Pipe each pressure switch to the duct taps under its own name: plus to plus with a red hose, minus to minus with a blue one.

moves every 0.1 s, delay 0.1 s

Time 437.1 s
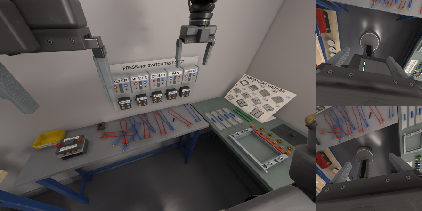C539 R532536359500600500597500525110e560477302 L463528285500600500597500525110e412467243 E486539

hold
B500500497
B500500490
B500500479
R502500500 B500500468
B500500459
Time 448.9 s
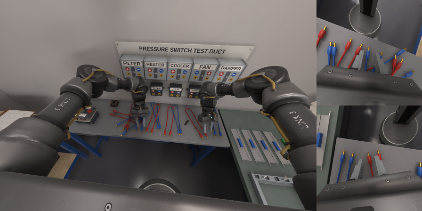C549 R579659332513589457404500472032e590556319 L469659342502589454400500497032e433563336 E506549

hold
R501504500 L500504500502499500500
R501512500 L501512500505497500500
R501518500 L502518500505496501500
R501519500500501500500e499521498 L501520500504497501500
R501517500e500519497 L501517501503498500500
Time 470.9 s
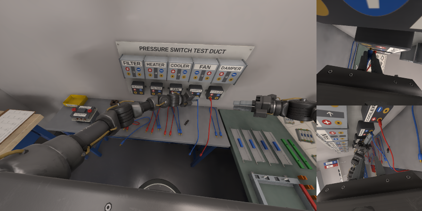C549 R599605343425543550547588495028e657558244 L569632381588531536534406497012e456598321 E506549

hold
L500499509
L501499515
L501499520
L502499524
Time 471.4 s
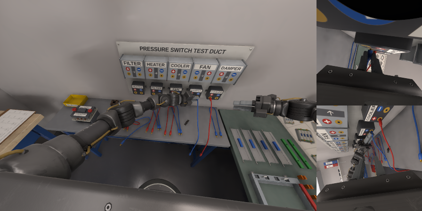C549 R599605343425543550547588495028e657558245 L569633383589531534534406497012e458598322 E506549

L502499526
L501499525
hold
L501499523
L500499516
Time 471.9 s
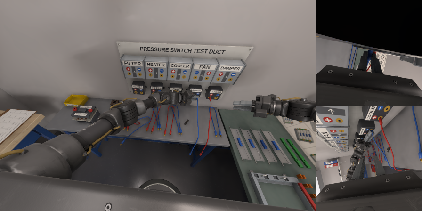C549 R599605343425543550547588495028e658558247 L569633385589532532535406497012e462595324 E506549

L500499508
L499499502e489506500
L498499498
L498499497
hold
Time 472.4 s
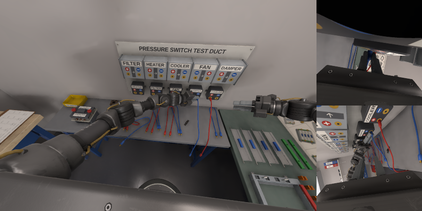C549 R599606343425543550546588494028e656558244 L569633382588531535534406497012e457597321 E506549

hold
L499498499500500500500 B500500500
hold
hold
hold
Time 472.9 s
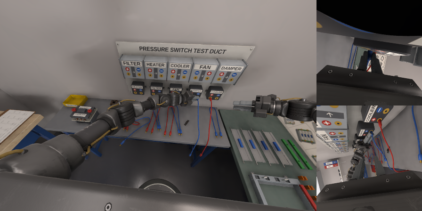C549 R599606343425543550547588495028e657558244 L569633382588531535534406497012e458597321 E506549

L499499499500500500500
hold
hold
hold
L500499499500500500516
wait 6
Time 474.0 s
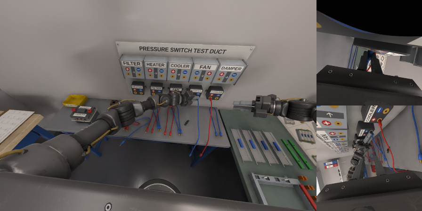C549 R599606343425543550547588495028e657558244 L569632382588531535534406497017e458597321 E506549

hold
hold
R500498500501499499500 L495499498501499500500
R500494498502498498500 L488497493
R500493497504495494500 L479493484501500500500
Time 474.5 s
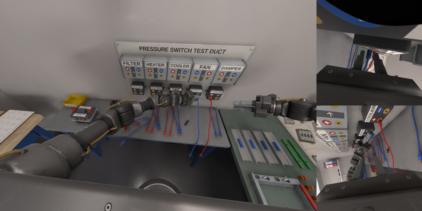C549 R599605343425543550547588496028e657558244 L568632382588531536535406497028e457597321 E506549

R500494497507490488500 L471489475502501501500
R500500497511484482500 L466487466509507509500
R501507495514479478500 L465490458518515520500e452476516
R503516493515474475500 L464492455525523527500e458458522
R505522493516471475500 L463496455527527529504e467451521
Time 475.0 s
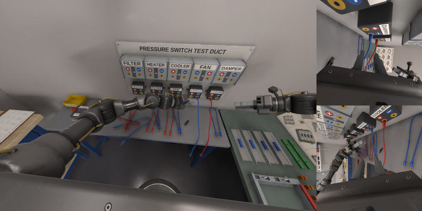C549 R600605341427555540566571524028e657556247 L553627366586541531548416476028e435597325 E506549

R505527492516468476500 L462499458527531528500e475449518
R504529492516466477500 L460502461526534527500
R503530492515464478500 L458503463525537526500
R504530493514464480500 L458504466523539524500
R504531493513462483500e486493532 L458506471521541522500
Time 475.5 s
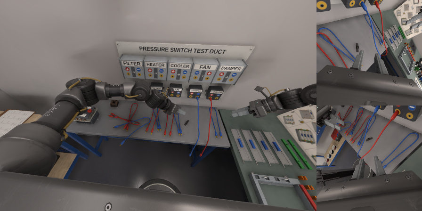C549 R602620337437575517557530577028e653553261 L533627346572568511545466418032e422573333 E506549

R504531493512461485500e486491533 L458508476519543520500
R503530494511460487500 L459509481517546518500
R502528495509459488500 L459510487515548516500
R502526496508458490500 L461511492513549514500e511468503
R502525496507457492500 L461513497510550512500e518468502
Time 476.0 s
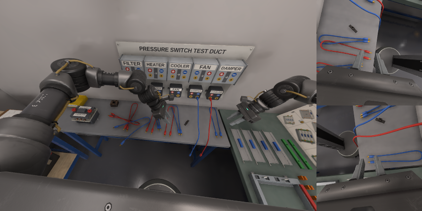C549 R604635334452588494496505600028e645550278 L512632335548587489476500403032e420555335 E506549

R502525495505456494500 L463515500507552510500
R502523497503457495500 L466516503504551507500
R502523497501457497500e464507537 L469519505501551505500
R501521498500457500500e461508534 L472521507498552503500
R500521498498459501500 L477524506495551502500
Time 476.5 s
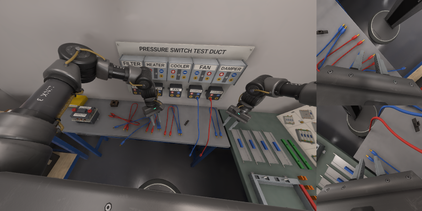C549 R605647332473592470428502570028e629549297 L495640336515593467409500458032e431544336 E506549

R501518499498464502500 L483527505493547500500e554516496
R501518499497471502500e468517521 L489530503493537500500e547531495
R500518499497479502500e475519515 L493533501495525499500e534538494
R499515500498488501500 L497528500498512499500e518532496
R499511500 L498520499499505500500e510522496
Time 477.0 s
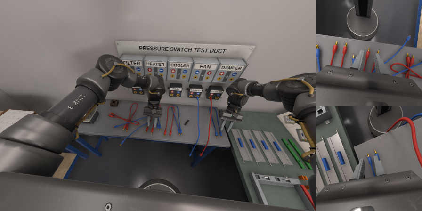C549 R605656331489589456403500525028e612556310 L488654338490589456402500521032e455553334 E506549

R499508499 L499512499500501500500e504515499
L500506499e501506500
R501500500 Le500500501
hold
hold
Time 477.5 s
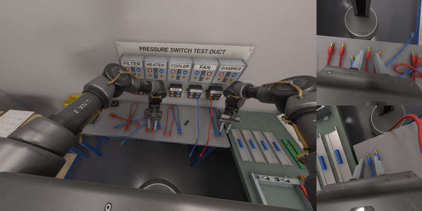C549 R605659331490589456403500523028e609559311 L488659338490589456403500523032e457560333 E506549

hold
hold
R500501500 L500501500
R501508500501498501500 L500508501501499500500
R501516500501496501500 L500516502503499500500
R501520500501496500500e494520503 L499520502
